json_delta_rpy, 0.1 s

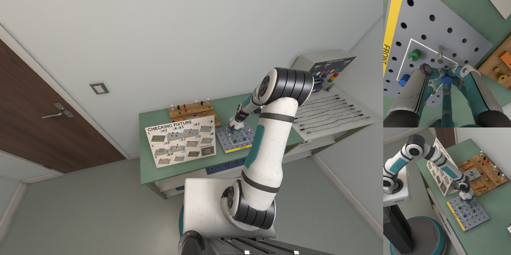R 569 -119 65, 10 3 -99, 99 -13 10, 13, tips 0 -16 145, 14 -5 145, 8 11 145, -8 11 145, -14 -4 145. Base. Camera 15 186 861, 59 0 -81, 0 -100 0

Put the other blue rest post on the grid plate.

{"arm": {"position": {"x": 0.0, "y": -0.1, "z": -2.1}, "grip": 0.07}}
